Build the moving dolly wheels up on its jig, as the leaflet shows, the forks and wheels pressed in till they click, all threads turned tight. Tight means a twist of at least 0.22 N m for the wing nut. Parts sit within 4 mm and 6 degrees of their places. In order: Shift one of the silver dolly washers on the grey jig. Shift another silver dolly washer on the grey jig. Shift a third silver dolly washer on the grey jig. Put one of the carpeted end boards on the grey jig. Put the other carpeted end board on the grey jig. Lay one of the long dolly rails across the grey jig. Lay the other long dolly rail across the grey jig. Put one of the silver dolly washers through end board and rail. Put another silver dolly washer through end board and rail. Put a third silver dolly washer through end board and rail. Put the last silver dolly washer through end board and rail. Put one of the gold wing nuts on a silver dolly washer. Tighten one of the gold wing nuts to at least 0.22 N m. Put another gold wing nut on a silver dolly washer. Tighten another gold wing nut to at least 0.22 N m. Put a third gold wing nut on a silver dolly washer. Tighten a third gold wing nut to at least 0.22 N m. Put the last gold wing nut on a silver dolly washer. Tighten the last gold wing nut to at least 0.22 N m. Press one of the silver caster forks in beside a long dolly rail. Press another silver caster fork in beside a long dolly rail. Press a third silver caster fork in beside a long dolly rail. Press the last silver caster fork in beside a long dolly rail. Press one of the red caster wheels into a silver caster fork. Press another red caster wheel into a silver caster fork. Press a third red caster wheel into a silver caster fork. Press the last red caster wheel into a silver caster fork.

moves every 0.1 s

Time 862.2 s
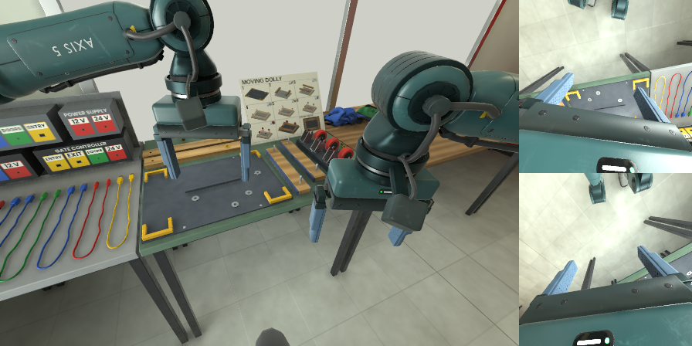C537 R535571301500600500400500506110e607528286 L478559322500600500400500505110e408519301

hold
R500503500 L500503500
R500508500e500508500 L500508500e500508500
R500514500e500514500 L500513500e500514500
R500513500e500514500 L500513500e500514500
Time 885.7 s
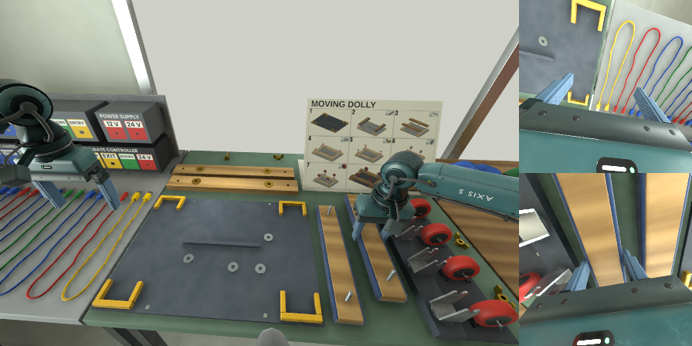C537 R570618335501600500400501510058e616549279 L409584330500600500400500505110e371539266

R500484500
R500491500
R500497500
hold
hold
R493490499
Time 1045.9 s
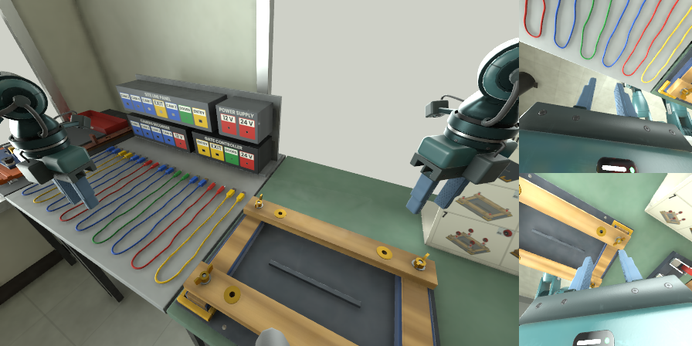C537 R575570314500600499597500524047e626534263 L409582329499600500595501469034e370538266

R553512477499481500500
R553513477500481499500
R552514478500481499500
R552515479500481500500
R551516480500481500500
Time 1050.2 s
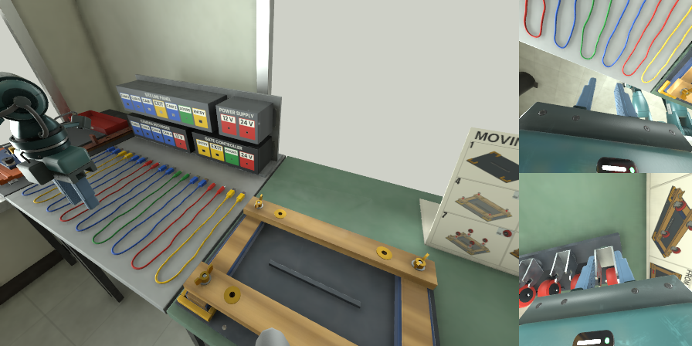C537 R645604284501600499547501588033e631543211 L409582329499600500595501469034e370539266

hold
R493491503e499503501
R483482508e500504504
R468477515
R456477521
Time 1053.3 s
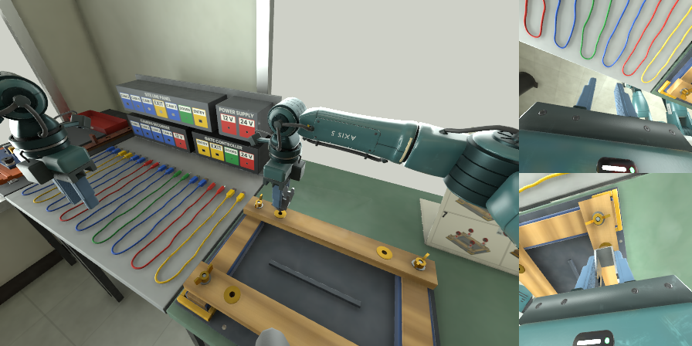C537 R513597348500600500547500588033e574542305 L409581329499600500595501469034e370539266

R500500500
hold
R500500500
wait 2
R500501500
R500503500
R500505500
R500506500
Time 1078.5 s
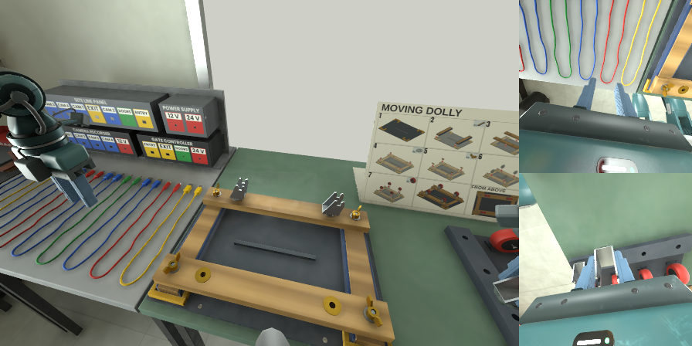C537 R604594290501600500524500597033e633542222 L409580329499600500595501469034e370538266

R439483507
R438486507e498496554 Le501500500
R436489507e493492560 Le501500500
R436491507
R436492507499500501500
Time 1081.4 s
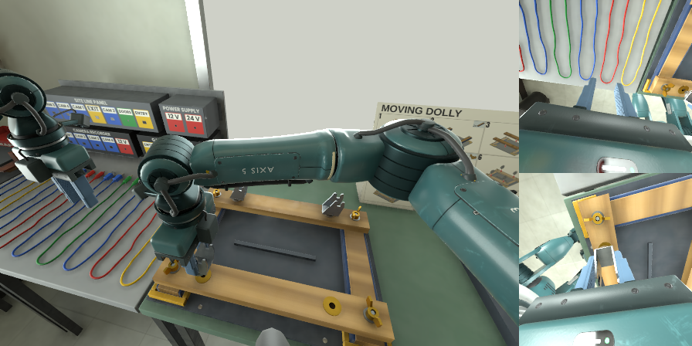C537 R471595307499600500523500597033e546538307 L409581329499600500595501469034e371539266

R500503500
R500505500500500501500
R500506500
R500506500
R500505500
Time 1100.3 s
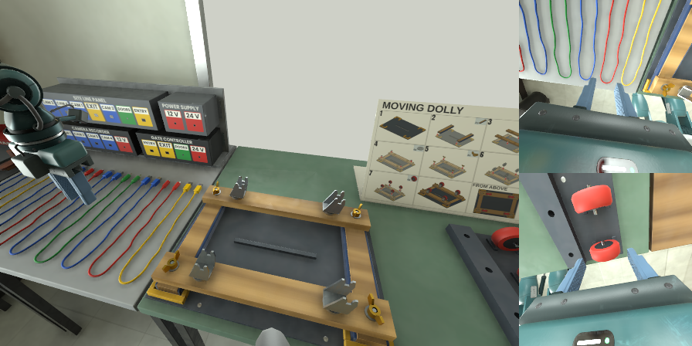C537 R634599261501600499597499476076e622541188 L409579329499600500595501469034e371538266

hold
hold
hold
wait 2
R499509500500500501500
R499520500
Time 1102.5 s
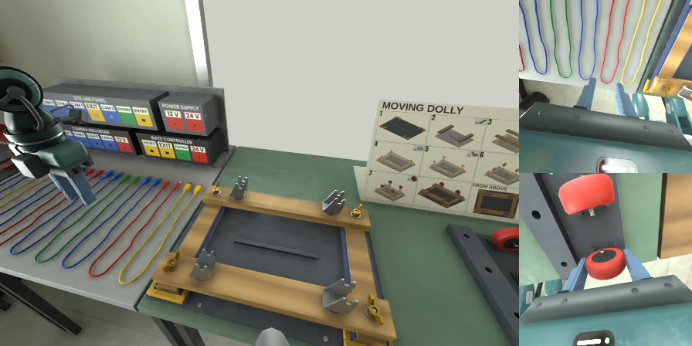C537 R633609261501600499597499476063e622542189 L409579329499600500595501469034e371538266

R499485500
R500491500
hold
hold
hold
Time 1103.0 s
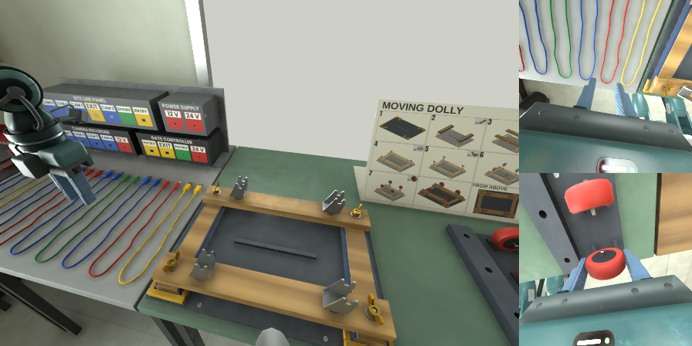C537 R633606261501600499597499476063e622541189 L409579329499600500595501469034e371538266

R490494503
R478487508
R464481515e507503512
R455477521e512504521
R450475524e516503530 Le500498499
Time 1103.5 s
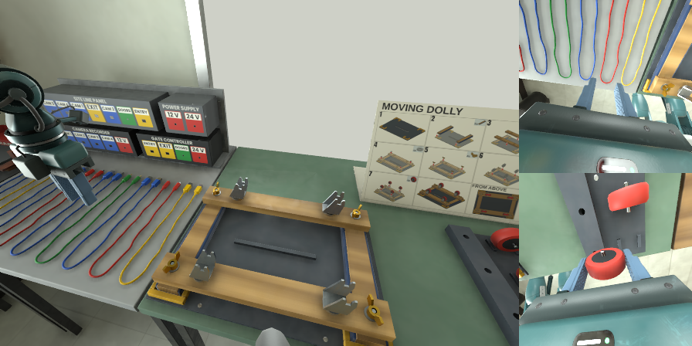C537 R617598269501600499597499476063e624543193 L409579329499600500595501469034e371539266

R447475523e517502538
R444477521e518503546 Le500504500
R443477521
R442480520
R442480520
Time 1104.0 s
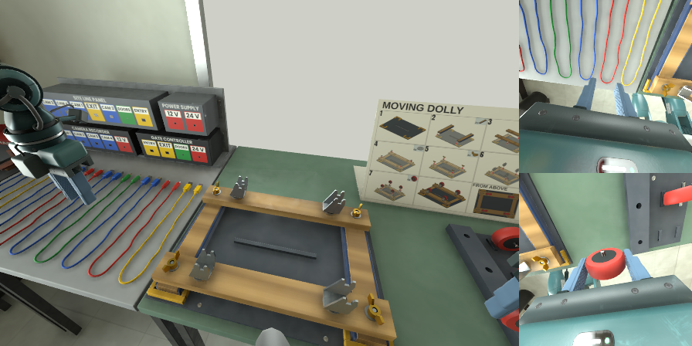C537 R591586279501600500597499476063e633542219 L409578329499600500595501469034e371538266

R442482518
R440484517500500501500
R440487516e483490582
R438489516e473487581 Le500501501
R439494514500500501500e466488574
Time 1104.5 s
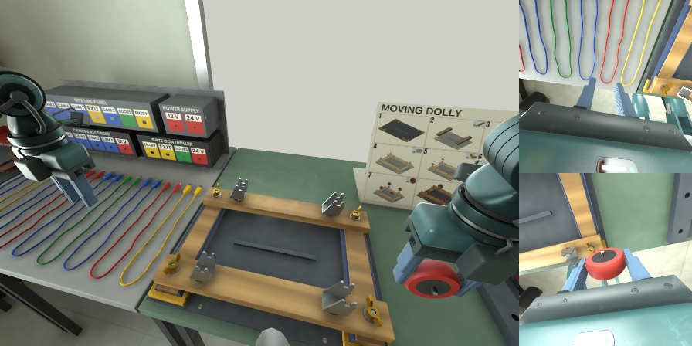C537 R556579289500600500597500476063e627539261 L409580329499600500595501469034e370538266

R442500510e461492565
R450505505
R460511501
R475512500
R486509500
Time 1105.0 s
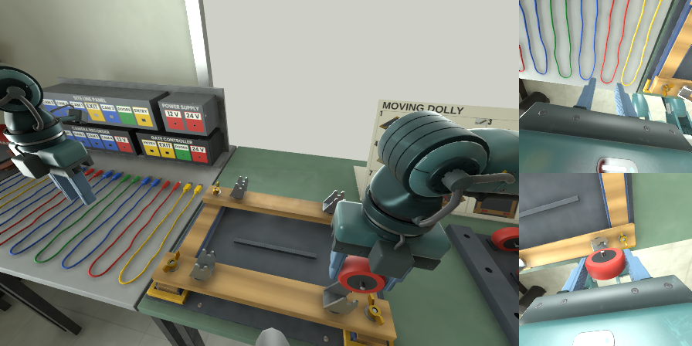C537 R536582291500600500597500476063e610537285 L409579329499600500595501469034e371539266

R495505501
hold
hold
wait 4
R501506499500501500500
R501513499
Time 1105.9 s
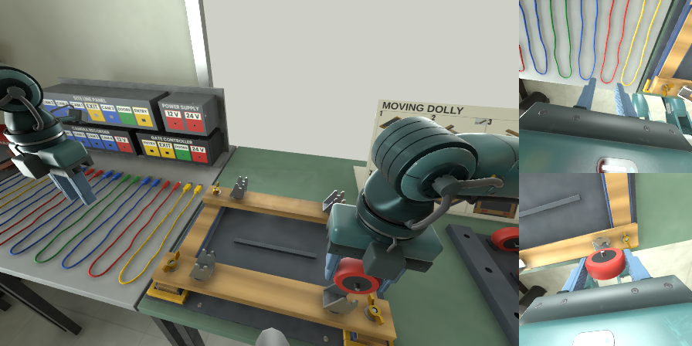C537 R535584292500600500597500476063e609538286 L409579329499600500595501469034e371539266

R501518499500501500500
R500519500
R500518500
R500517500
R500510500
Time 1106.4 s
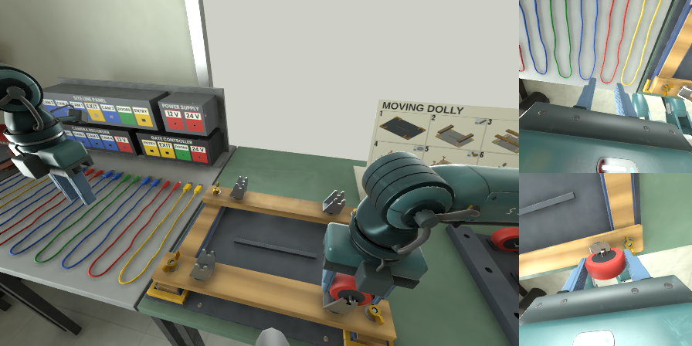C537 R535593291500600500597500475063e610543286 L409579329499600500595501469034e371539266

R500504500
hold
hold
R500503500
R500507500
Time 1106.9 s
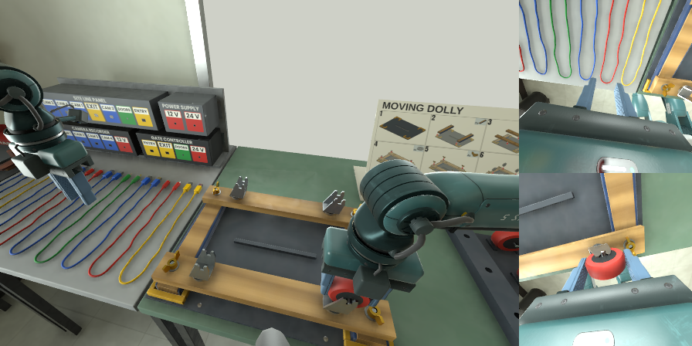C537 R535595291500600500597500475063e610544286 L409579329499600500595501469034e371539266

R499509500499500500500
R499509500
R499512500
R499515500
hold
hold
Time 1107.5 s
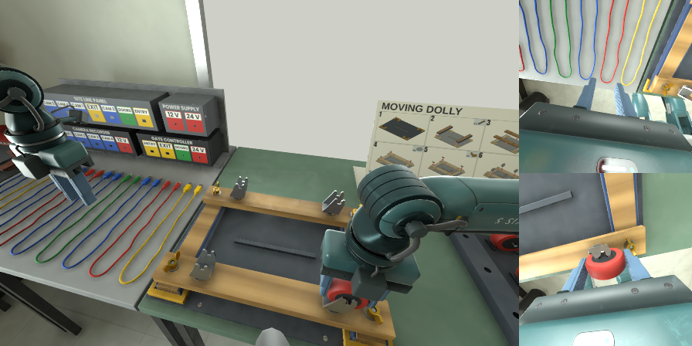C537 R535597292500600500597500475063e610545287 L409579329499600501595501469034e371539267

R500509500
R500503500
R499500500
R499498500
hold
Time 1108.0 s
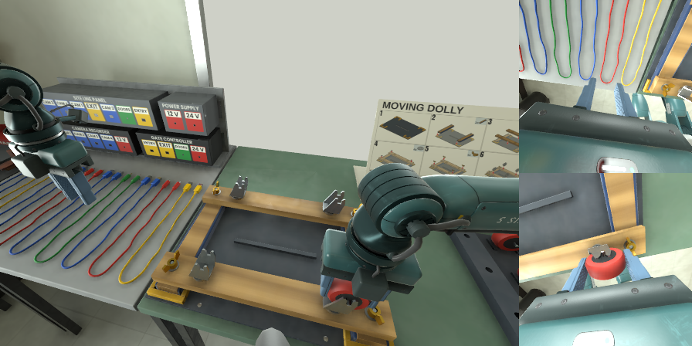C537 R535596291500600500597500475063e610545286 L409578329499600500595501469034e371539267

hold
R500500500500500500500
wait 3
R500500500500500500513
hold
hold
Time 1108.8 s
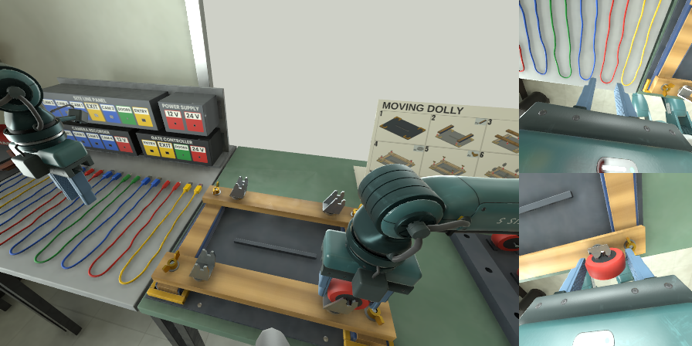C537 R535596291500600500597500475073e610545286 L409579329499600500595501469034e371539267

hold
R500499500
R500491500
R501480500
R509471500
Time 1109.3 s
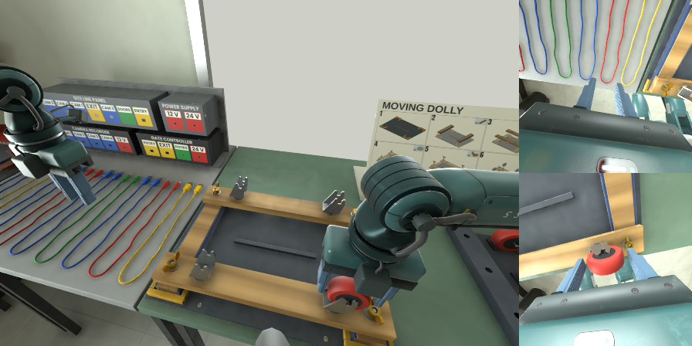C537 R535592291500600500597500475076e610543286 L409579329499600500595501469034e371539266

R520465499
R536468497
R549474496
R558484496
R561492496
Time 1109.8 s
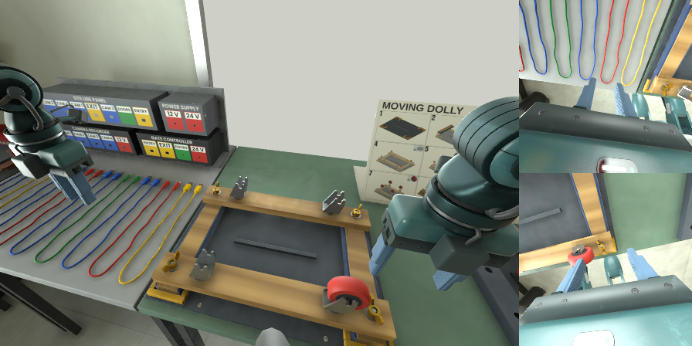C537 R552578290500600500597500475076e625538266 L409579329499600500595501469034e371539266

R562499496499499499500
R563503496
R563507496
R562509496
R562512497
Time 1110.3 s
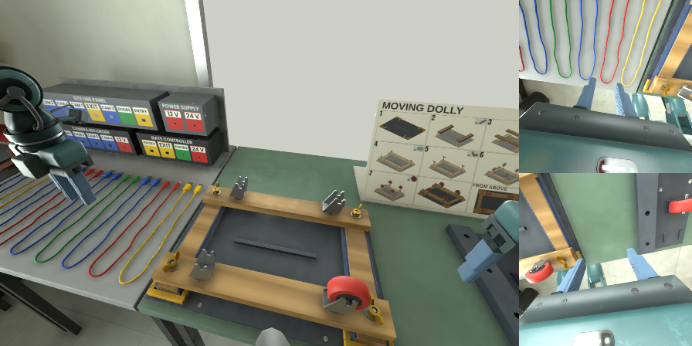C537 R588579287500600499597500476076e634542231 L409579329499600500595501469034e371539267

R562514497
R561517497
R560519497501499499500
R560522497
R558524497
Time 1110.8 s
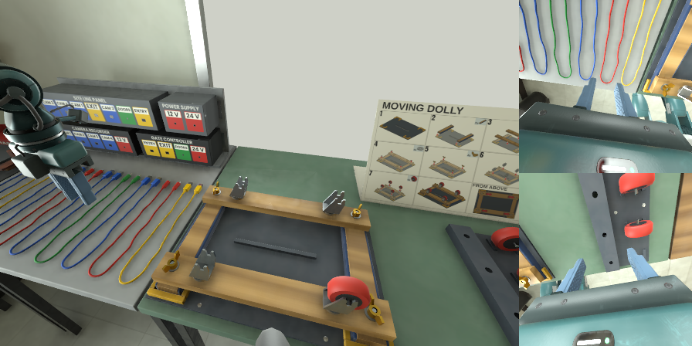C537 R620588285501600499597499476076e632540212 L409579329499600500595501469034e371539266

R549525498
R540524499
R526519500
R514513500
R506506500
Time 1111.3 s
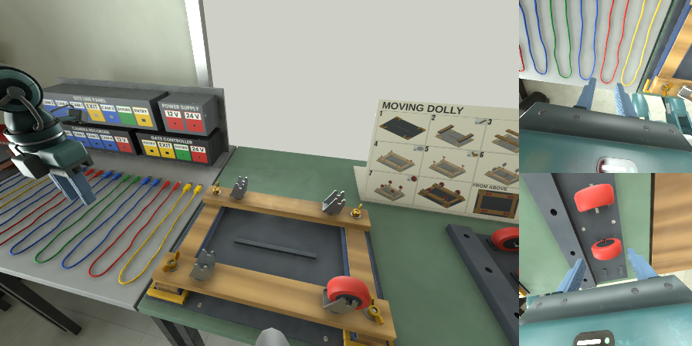C537 R638598283501600499597499476076e631539210 L409579329499600500595501469034e371539266

Re501512501
hold
R499500501
hold
hold
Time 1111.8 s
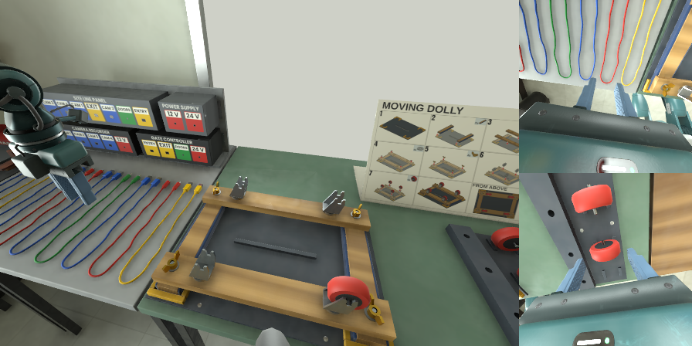C537 R639599283501600499597499477076e631540209 L409579329499600500595501469034e371539266

hold
R500510500
R499520500500500501500
R499527500
R500526500
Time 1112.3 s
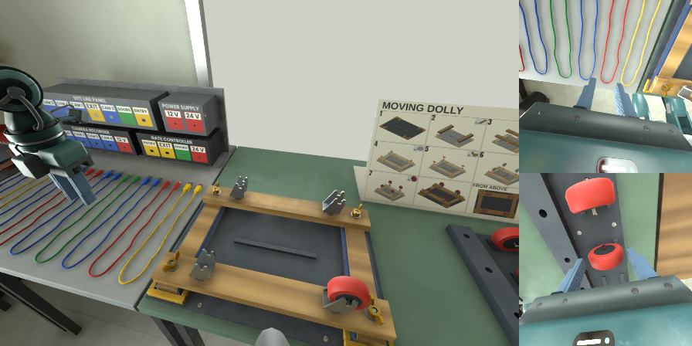C537 R638606283500600499597499477076e631540210 L409579329499600500595501469034e371539266

R500519500
R500512500
hold
hold
R500500500
R500500500500500500460
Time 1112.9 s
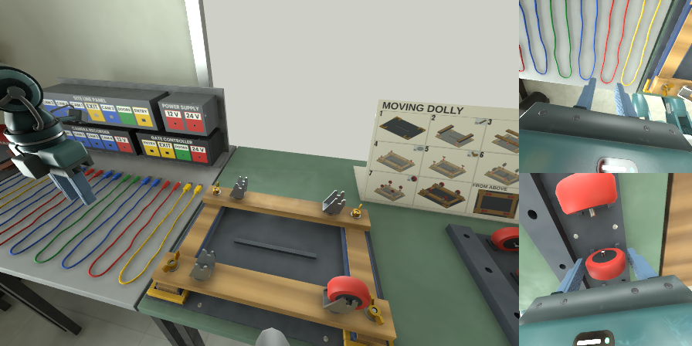C537 R638612283500600499597499477076e632540211 L409579329499600500595501469034e371539266

R500500500500500500460
R500500500500500500460
R500500500500500500460
R500500500500500500490
R500500500500500500490
R500497500500500500490
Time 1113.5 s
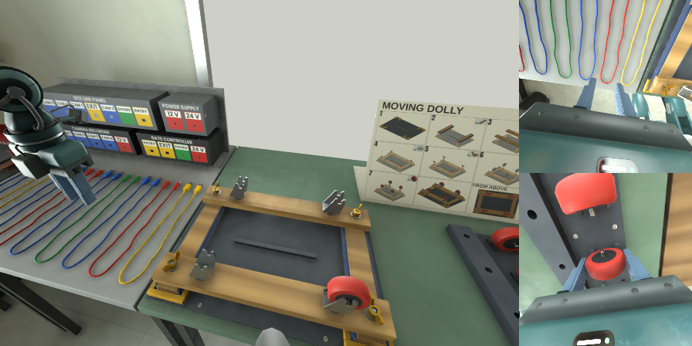C537 R638612283501600499597499477063e632540211 L409579329499600500595501469034e371539266

R500491500
R500486500
R500485500
R500487500
hold
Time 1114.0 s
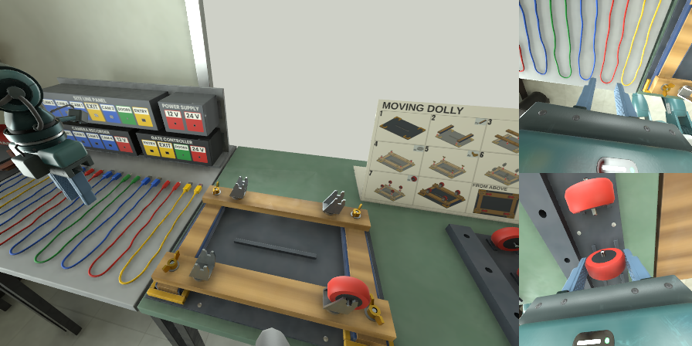C537 R638606283500600499597499477063e631540210 L409579329499600500595501469034e371539266

hold
hold
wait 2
R488496502
R473491504
R457486508
